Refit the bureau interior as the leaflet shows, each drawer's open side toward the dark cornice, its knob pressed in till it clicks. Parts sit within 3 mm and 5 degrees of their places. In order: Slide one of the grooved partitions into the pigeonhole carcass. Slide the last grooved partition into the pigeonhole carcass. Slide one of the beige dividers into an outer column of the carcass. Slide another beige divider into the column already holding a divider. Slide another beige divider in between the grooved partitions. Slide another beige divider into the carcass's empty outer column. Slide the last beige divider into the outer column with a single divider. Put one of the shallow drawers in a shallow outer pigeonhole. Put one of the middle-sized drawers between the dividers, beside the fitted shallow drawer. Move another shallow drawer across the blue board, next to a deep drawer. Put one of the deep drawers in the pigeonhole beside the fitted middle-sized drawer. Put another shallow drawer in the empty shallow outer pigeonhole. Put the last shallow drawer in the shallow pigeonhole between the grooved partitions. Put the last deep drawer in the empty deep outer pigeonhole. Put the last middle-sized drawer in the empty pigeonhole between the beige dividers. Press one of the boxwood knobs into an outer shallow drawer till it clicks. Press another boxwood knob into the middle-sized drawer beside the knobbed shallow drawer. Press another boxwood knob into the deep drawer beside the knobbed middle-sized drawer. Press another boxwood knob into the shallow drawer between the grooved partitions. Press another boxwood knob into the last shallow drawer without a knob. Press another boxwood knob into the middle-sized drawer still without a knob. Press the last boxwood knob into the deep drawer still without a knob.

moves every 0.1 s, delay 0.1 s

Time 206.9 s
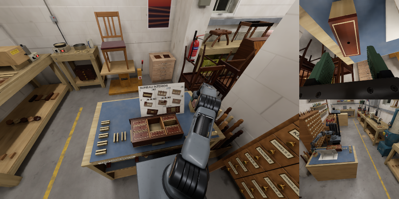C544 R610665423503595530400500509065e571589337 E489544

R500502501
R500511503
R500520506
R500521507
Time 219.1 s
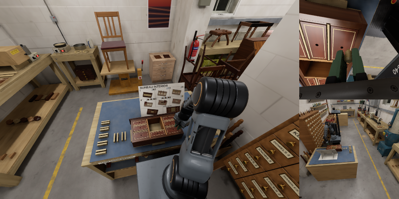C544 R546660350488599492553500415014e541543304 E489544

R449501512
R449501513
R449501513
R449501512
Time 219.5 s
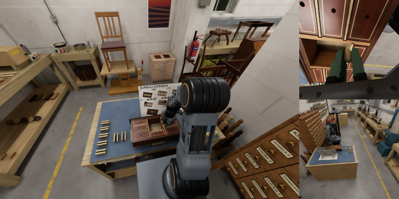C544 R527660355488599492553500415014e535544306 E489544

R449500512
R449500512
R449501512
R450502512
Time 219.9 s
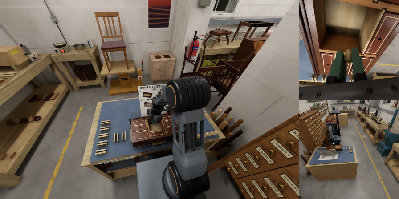C544 R505660360487599492553500415014e526547310 E489544

R453505512
R457508511
R468514508
R480517505
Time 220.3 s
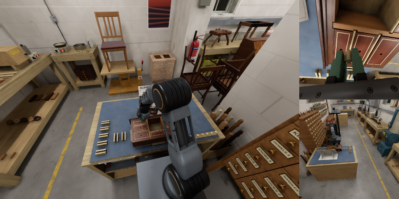C544 R485662365487599492553500415014e516552314 E489544

R490512503
hold
hold
hold
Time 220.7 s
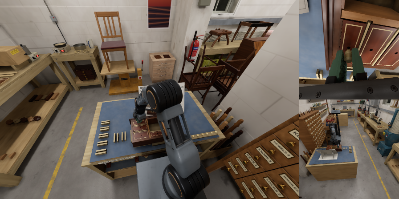C544 R479667366487599492553500415014e512555318 E489544

R500504500
R500507500
R500508500
R500508500
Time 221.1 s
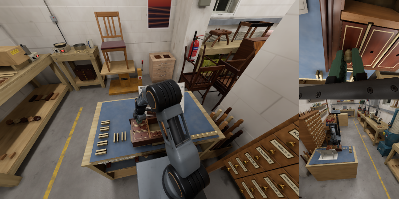C544 R479669366487599492553501415014e512556319 E489544

R501507500
R500506500
R500506500
R500505500
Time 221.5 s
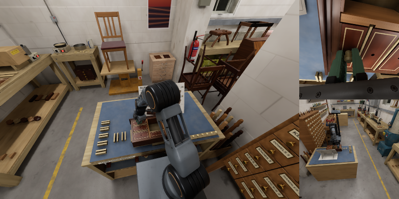C544 R479670366487599493553501415014e511557320 E489544

R501500500
R501496500
R500495500
hold
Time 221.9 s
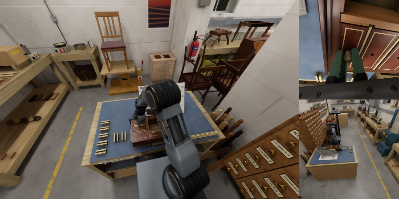C544 R479669366487599492553501415014e512557319 E489544

hold
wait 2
R500502500
R500505500500500500515
R500504500500500500513
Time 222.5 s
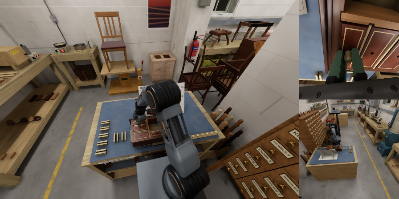C544 R479670366487599492553500415014e512557319 E489544

hold
hold
hold
hold
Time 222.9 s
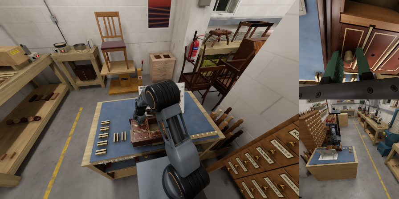C544 R479671366487599492553501415027e512557320 E489544

R501497500
R503486499500499500500
R508475498500498500500
R524477495501493500500
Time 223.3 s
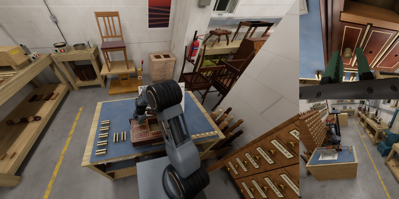C544 R481665366487599492554501416027e514554316 E489544

R541487492502487500500
R550496490503484499500
R552501489503484499500
R551504489503484499500
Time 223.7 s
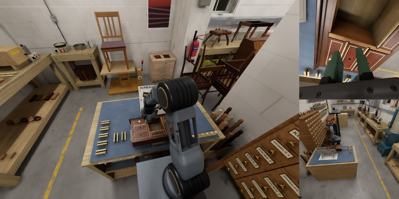C544 R498661362489599494568503427027e521549312 E489544

R551505489502483499500
R552505489502483498500
R552505489503484498500
R551505489503484499500
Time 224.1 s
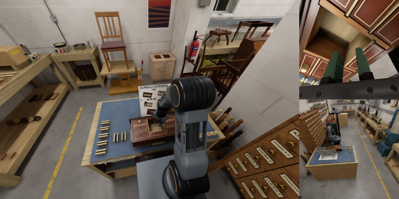C544 R520663357492600495584505446027e530546309 E489544

R551505490502483499500
R552505490502483498500
R552505490502484498500
R551505489502484498500
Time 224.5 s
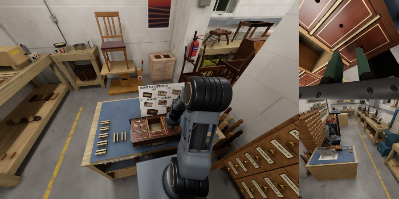C544 R543665353494600497595505469027e539545307 E489544

R551505490502483498500
R552505490502483497500
R552505490501484497500
R550508490501484498500
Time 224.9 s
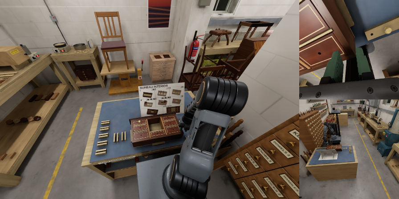C544 R568667348497600499600503496027e551546306 E489544

R548512491501485498500
R541520492501487498500
R532528494501490498500
R520530497501494498500
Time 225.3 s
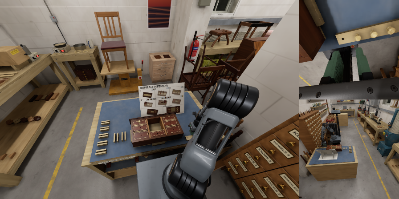C544 R584674344499600500599501514027e559549308 E489544

R509526499500497499500
R503516500
R501506500
hold
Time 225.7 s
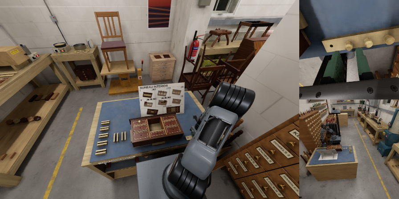C544 R588683344500600500598500518027e566556314 E489544

hold
R499509503
R499518506
R499520505
R500515502
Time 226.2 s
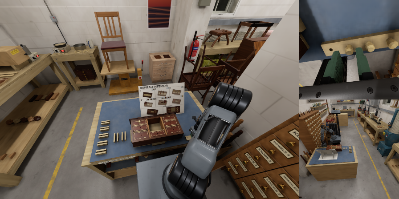C544 R588687345500600500598500518027e568559317 E489544

R500508500
hold
R500500500
R500500500500500500473
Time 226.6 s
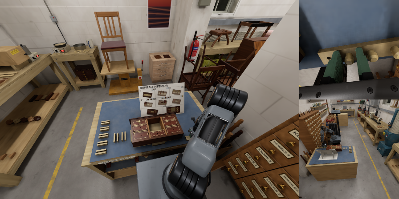C544 R587691345500600500598500518027e569562319 E489544

hold
hold
hold
hold
hold
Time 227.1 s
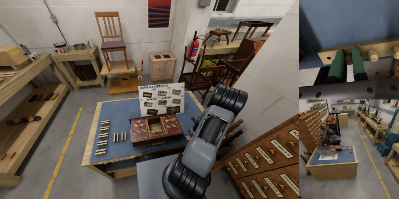C544 R587691345500600500598500518015e569562320 E489544

hold
hold
R500485500
R498470500
R493459500
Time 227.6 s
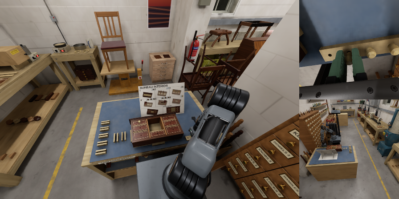C544 R587685345500600500598500518015e566557316 E489544

R486455501
R475459503
R464467503
R455480504
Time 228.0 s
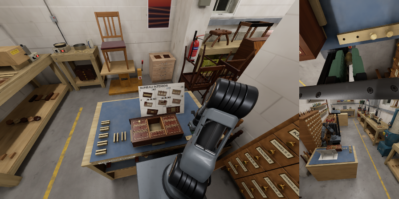C544 R577667346501600500598499518015e554546305 E489544

R450490504
R448496505
R448498505
R448499504
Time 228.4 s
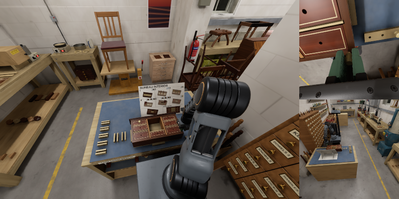C544 R558664348501600500598499518015e546543303 E489544

R447499504
R447498505
R447498505
R448498505
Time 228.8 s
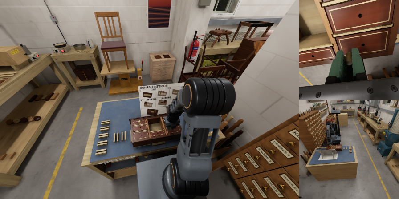C544 R532663350501600500598499518015e534542303 E489544

R448498505
R447498505
R447499505
R447499505
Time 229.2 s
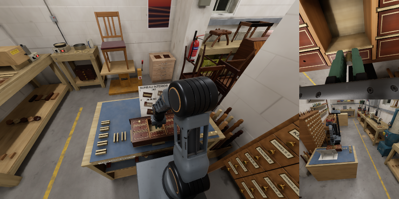C544 R512662352500600500598500518015e527543304 E489544

R448499505
R451502505
R455506504
R466512503
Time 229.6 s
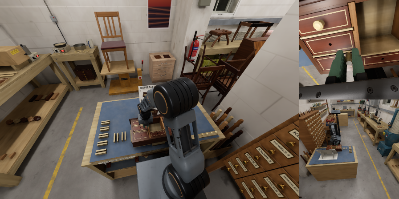C544 R491662354500600500598500518015e518546306 E489544

R478516502
R489512501
hold
hold
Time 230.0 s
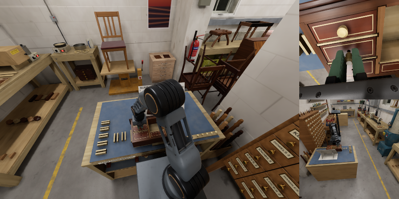C544 R482667355500600500598500518015e511551310 E489544

hold
R501504499
R501507499
R500508499
